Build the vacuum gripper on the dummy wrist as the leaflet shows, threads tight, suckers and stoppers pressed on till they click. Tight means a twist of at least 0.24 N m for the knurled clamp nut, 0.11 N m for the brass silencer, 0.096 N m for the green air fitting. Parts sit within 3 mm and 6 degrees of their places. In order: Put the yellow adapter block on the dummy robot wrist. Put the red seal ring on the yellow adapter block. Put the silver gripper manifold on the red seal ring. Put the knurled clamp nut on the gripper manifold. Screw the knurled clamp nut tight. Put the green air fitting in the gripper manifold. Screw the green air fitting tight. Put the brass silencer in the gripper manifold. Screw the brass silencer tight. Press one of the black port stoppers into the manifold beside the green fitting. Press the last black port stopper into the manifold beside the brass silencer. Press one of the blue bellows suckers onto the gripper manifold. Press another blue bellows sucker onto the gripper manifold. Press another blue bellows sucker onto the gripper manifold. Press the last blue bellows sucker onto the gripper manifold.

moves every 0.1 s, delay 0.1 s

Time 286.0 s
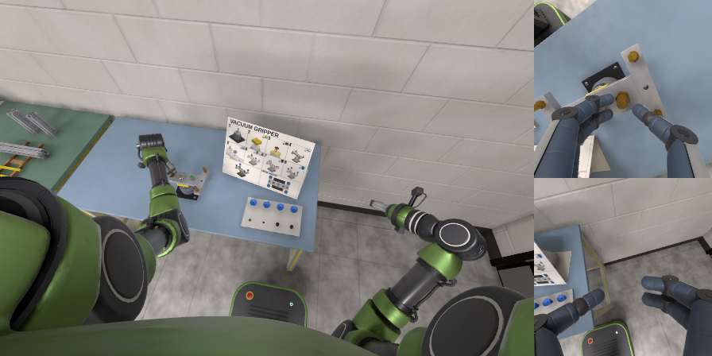C558 R602660315523580556593499462044t500469629i512530631m488530631e551656223 L391704382505600497428505570024t500521645i512480647m488480646e433646291

L535482494521510509500
L541486492523511510500
L545489492524511509500
L549491490524512509500
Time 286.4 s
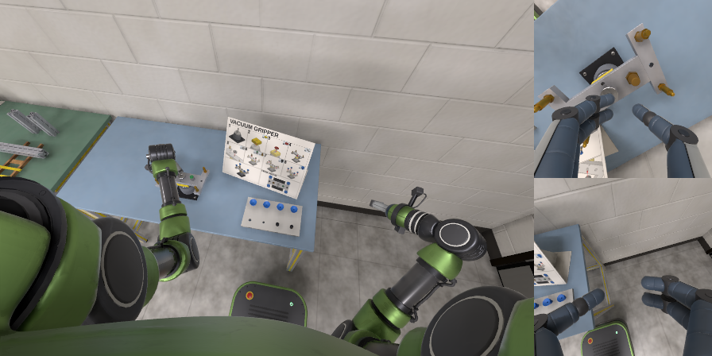C558 R602660315523580556593499462044t500469629i512530631m488530631e551656223 L402698381495598520437482575024t500521645i512480647m488480646e441653277

L552492489523513508500
L556494487523515508500
L559497486522516507500
L563500485521518505500
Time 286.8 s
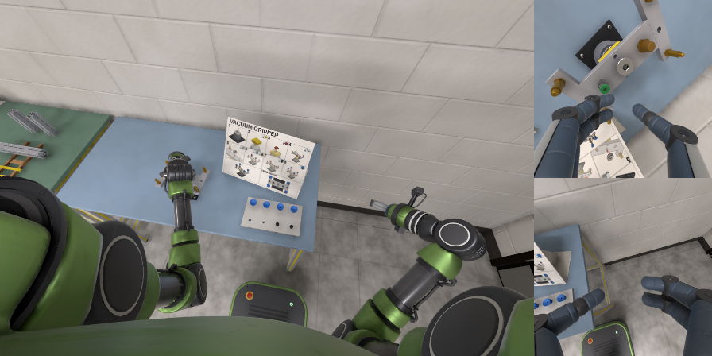C558 R602660315523580556593499462044t500469629i512530631m488530631e551656223 L418696378491589544451457576024t500521645i512480647m488480646e448656258

L566502484519520504500
L568505483515521503500
L569507483512521502500
L569509483507521501500
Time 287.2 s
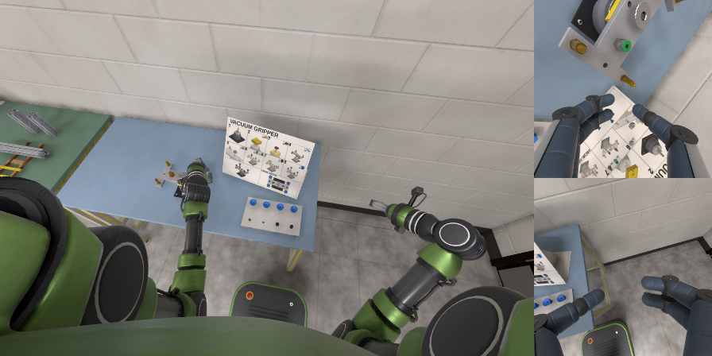C558 R602660315523580556593499462044t500469629i512530631m488530631e551656224 L439696374498578562469441574024t500521645i512480647m488480646e451656242

L569511482504520500500
L569512481500519500500
L568515480497517500500
L567515478495516501500
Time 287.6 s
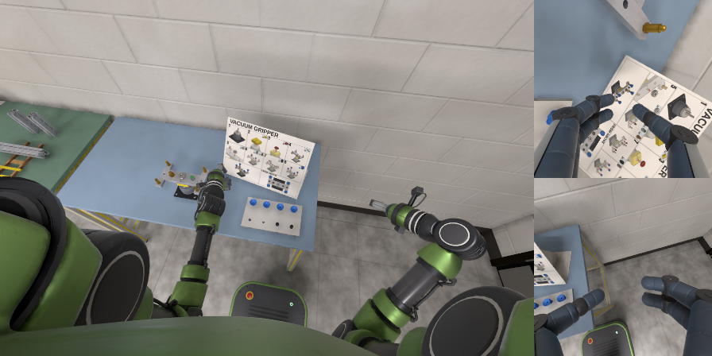C558 R602660315523580556593499462044t500469629i512530631m488530631e551656224 L461699369511576564486437577024t500521645i512480647m488480646e449655235

L566517475492515501500
L565517471490514501500
L563517468488513502500
L561517465487512503500
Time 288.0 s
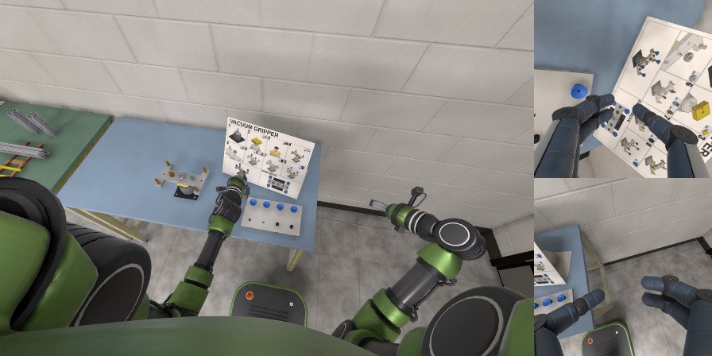C558 R602660315523580556593499462044t500469629i512530631m488530631e551656224 L481705361519581555499444583024t500521645i512480647m488480646e445655234

L560516462485512504500
L559516460483511506500
L558516460482511507500
L558516459481510509500
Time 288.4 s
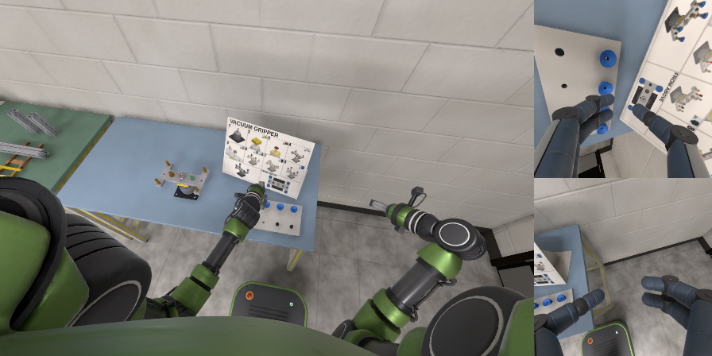C558 R602660315523580556593499462044t500469629i512530631m488530631e551656224 L500710349520590540512458590024t500521645i512480647m488480646e442656238

L557517459480510510500
L556516459478510512500
L553516461478510513500
L546516465478509514500
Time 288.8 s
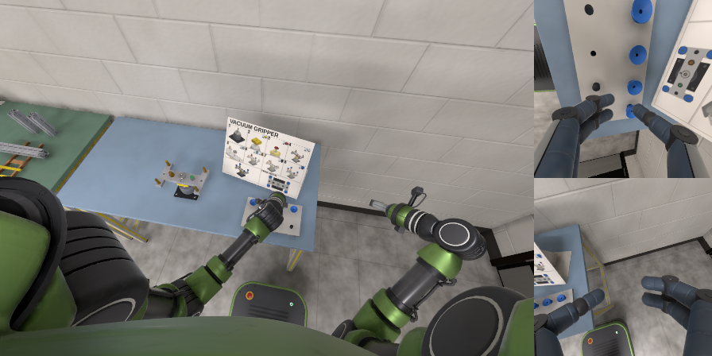C558 R602660315523580556593499462044t500469629i512530631m488530631e551656224 L518716336512598518526479594024t500521645i512480647m488480646e446657246

L539516470480508513500
L526516479485506510500
L515516487491504506500
L506512494
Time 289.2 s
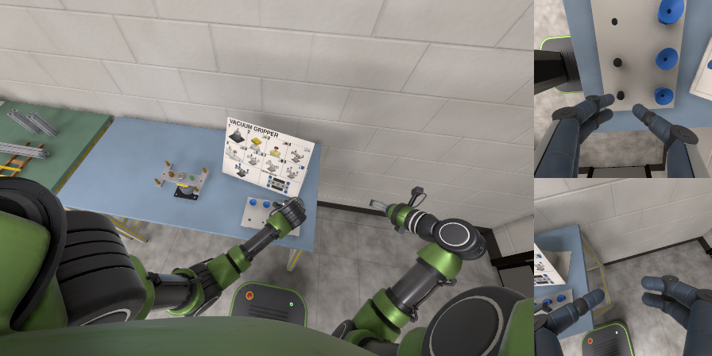C558 R602660315523580556593499462044t500469629i512530631m488530631e551656223 L529721327499600498535502594024t500521645i512480647m488480646e456656256

hold
hold
hold
hold
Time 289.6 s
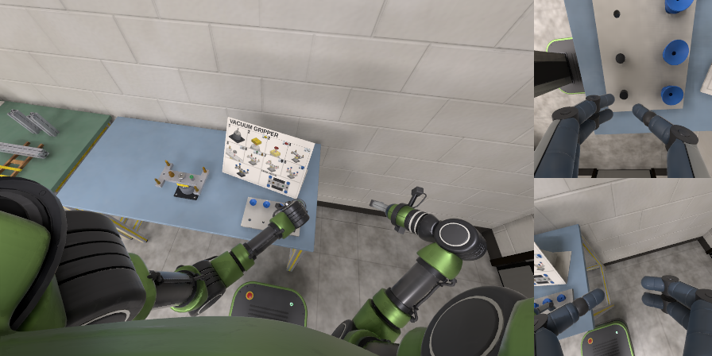C558 R602660315523580556593499462044t500469629i512530631m488530631e551656223 L531724326498600495536505593024t500521645i512480647m488480646e459656258

hold
hold
hold
L498500499
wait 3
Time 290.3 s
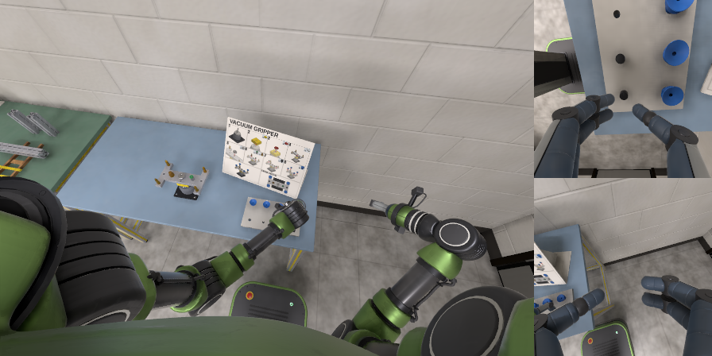C558 R602660315523580556593499462044t500469629i512530631m488530631e551656223 L530724326498600495536505593024t500521645i512480647m488480646e459656258

hold
L499508500
L499516500
L499522500
L500522500
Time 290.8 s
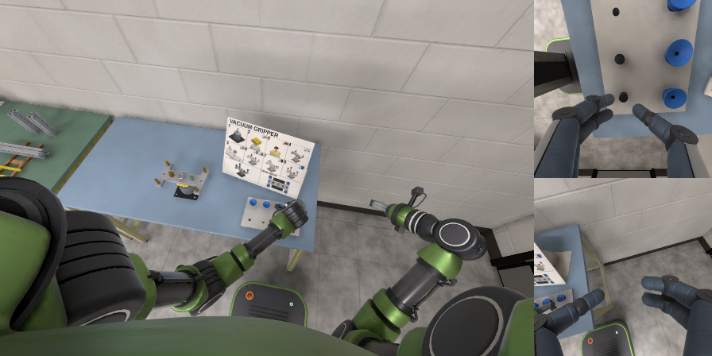C558 R602660315523580556593499462044t500469629i512530631m488530631e551656223 L530727326498600495536505593024t500521645i512480647m488480646e459656258

L499521500
L499519500
L499514499500500500500
hold
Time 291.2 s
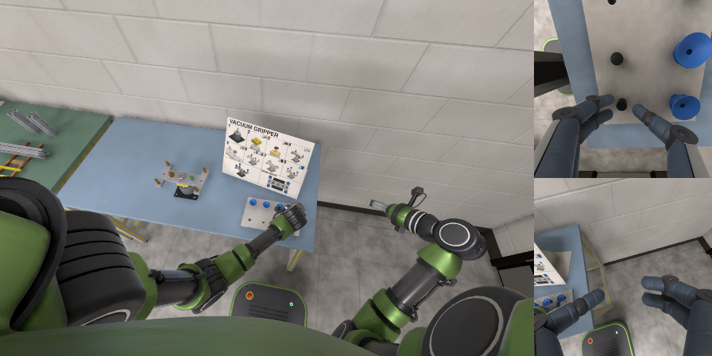C558 R602660315523580556593499462044t500469629i512530631m488530631e551656223 L530734326498600495536505593024t500521645i512480647m488480646e460656259

hold
Lt500497501i500505500m500504500
Lt500496501m500505500
Li500506500
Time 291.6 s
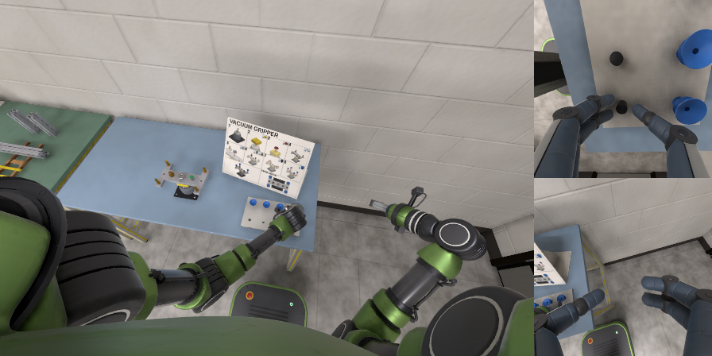C558 R602660315523580556593499462044t500469629i512530631m488530631e551656223 L530735326498600495536505593022t500520645i512482647m488481647e461656260

Lt500495500i500506500m500505500
Lt500494500i500506500m500505500
Lt500494500i500506500m500505500
Lt500494500i500506500m500505500
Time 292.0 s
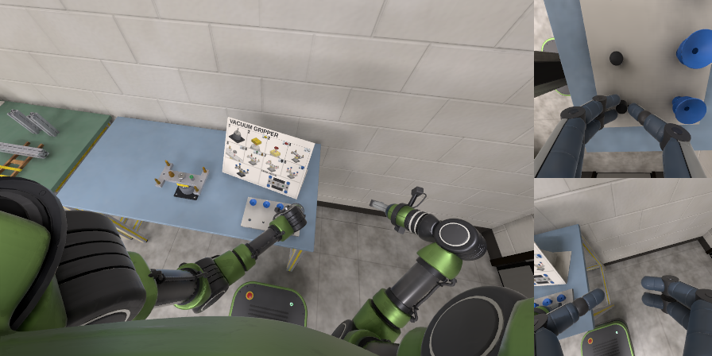C558 R602660315523580556593499462044t500469629i512530631m488530631e551656223 L530735326498600495536505593010t500514646i512489647m488487647e461656260

Lt500499500i500503500m500505500
Lt500496498i500503498m500502499
Lt500492497i500506497m500504498
L499500500t500488495i500508496m500507497
Lt500488495i500509497m500508497
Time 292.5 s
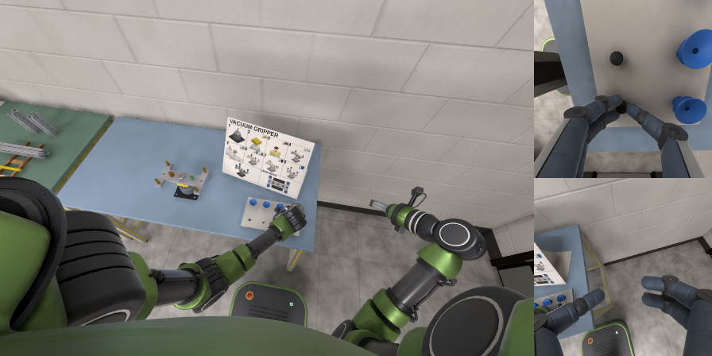C558 R602660315523580556593499462044t500469629i512530631m488530631e551656224 L530735326498600495536505593006t500513646i512491647m488489647e461656260

Li500510496
Lm500509496
hold
Li500509496
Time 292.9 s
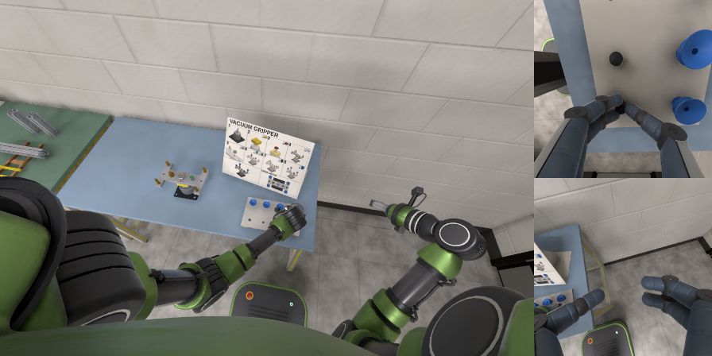C558 R602660315523580556593499462044t500469629i512530631m488530631e551656223 L530735326498600495536505593004t500511645i512491647m488489647e461656260

hold
hold
L499488499
L497477500500498500500
